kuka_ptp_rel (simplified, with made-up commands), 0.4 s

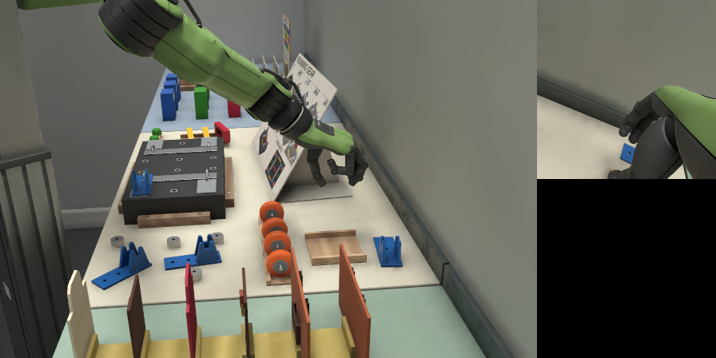R joints -38 63 102 -35 96, 356 -489 120, 20 5 -98, 76 -64 12, 42, tips 15 18 124, 24 75 125, 7 75 125, -10 40 66. Torso joints 836. Base. Camera -368 -1236 566, 55 73 -39, 79 -61 -3

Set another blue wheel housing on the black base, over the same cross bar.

PTP_REL {A1 7.23, A2 -2.94, A3 -16.01, A4 8.62, A5 -9.92}
GRIP(41.8)
